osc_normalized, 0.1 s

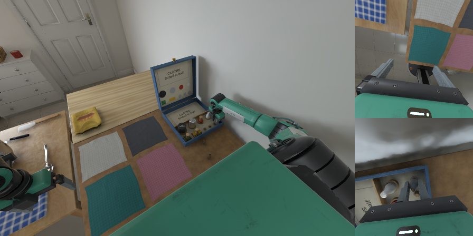R 517 -602 831, 0 -17 -98, -100 1 -1, 24. L 418 254 1076, 0 0 -100, 1 -100 0, 110. Base. Head -31 49. Camera 121 -42 1577, 56 -34 -75, -52 -85 0

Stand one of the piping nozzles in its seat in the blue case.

[0.002, -0.001, -0.014, 0.000, 0.000, 0.000, 0.61, 0.000, 0.000, 0.000, 0.000, 0.000, 0.000, -1.00, 0.000, 0.000, 0.000, 0.000, 0.000]
